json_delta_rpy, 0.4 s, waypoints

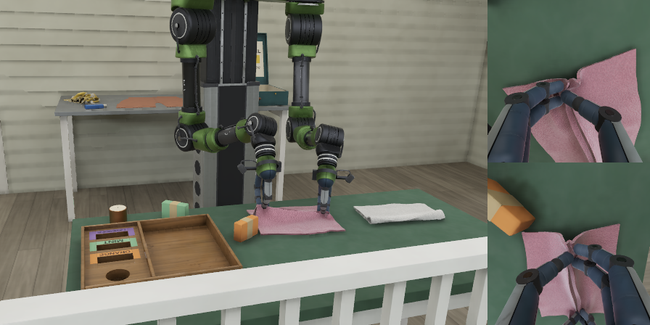R 463 -139 62, 0 0 -100, -97 24 0, 0, tips 0 -2 143, 12 15 144, -12 10 147. L 509 50 26, 0 0 -100, 79 -61 0, 0, tips 0 -2 139, 12 -15 145, -12 -15 144. Base. Camera 1593 -803 575, -85 44 -28, 45 89 3

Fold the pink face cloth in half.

{"right": {"position": {"x": -0.2, "y": 0.0, "z": 0.1}, "thumb": {"thumb_x": 0.0, "thumb_y": 21.4, "thumb_z": -13.9}, "index": {"index_x": 0.0, "index_y": -12.4, "index_z": -4.8}, "middle": {"middle_x": 0.0, "middle_y": -22.1, "middle_z": -10.5}}, "left": {"position": {"x": 4.0, "y": 11.4, "z": 33.9}, "thumb": {"thumb_x": 0.0, "thumb_y": -14.0, "thumb_z": -7.9}, "index": {"index_x": 0.0, "index_y": 17.0, "index_z": -7.0}, "middle": {"middle_x": 0.0, "middle_y": 13.0, "middle_z": -5.0}}}
